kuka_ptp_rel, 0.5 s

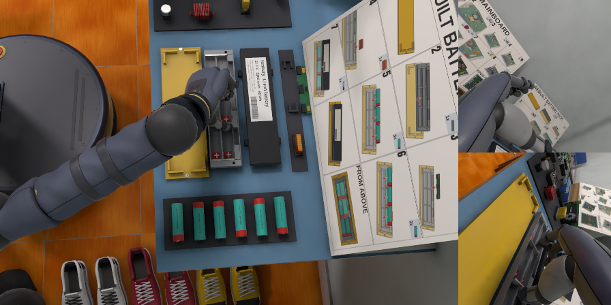R joints 35 42 -27 96 78 -69 -79, 590 -221 24, 53 3 -85, -4 100 0, 45, tips 15 6 125, 15 87 126, 6 44 69, -10 40 62, -21 40 55. L joints 49 42 -40 140 13 -63 145, 503 58 348, 46 -89 6, -89 -45 3, 96, tips 15 12 123, 21 -106 124, 4 -106 125, -13 -107 122, -28 -104 102. Torso joints 603. Base. Camera 538 -544 808, 7 28 -96, 100 -3 7

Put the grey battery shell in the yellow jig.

R: PTP_REL {A1 -14.45, A2 8.96, A3 8.01, A4 17.80, A5 0.99, A6 8.46, A7 3.32}
R: GRIP(30.4)
R: SET_middle({middle_x 0.8, middle_y 0.1, middle_z -4.5})
R: SET_ring({ring_x 0.1, ring_y 0.9, ring_z -3.9})
R: SET_little({little_x -0.7, little_y 0.5, little_z -2.5})
L: PTP_REL {A1 -0.06, A2 0.04, A3 0.01, A4 -0.21, A5 0.04, A6 0.23, A7 -0.02}
